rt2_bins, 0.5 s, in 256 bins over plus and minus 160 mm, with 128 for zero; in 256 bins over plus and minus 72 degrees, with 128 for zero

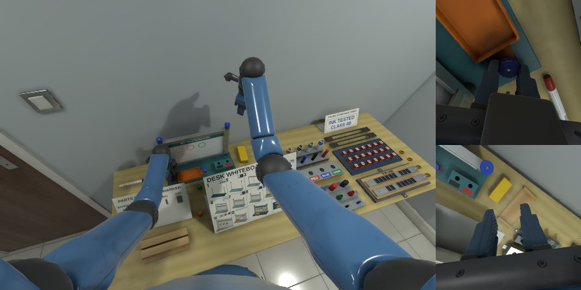R 718 -107 395, 29 0 -96, 84 -48 26, 33. L 584 247 39, 0 0 -100, -91 42 0, 26. Base. Head 0 52. Camera 106 0 918, 62 0 -78, 0 -100 0

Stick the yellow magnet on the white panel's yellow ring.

0 128 128 128 128 128 128 167 129 128 129 128 128 107 156 128 128 128 128 128
